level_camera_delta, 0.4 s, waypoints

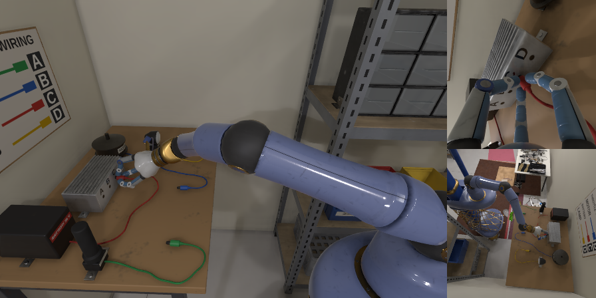R -329 505 591, -87 50 2, 50 87 -2, 15, tips 0 -12 143, 16 7 146, -15 8 145. Base. Camera 552, 1 55 83, 100 -2 0

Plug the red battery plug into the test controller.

R503506500500500515503t500497502i500501501m499501501
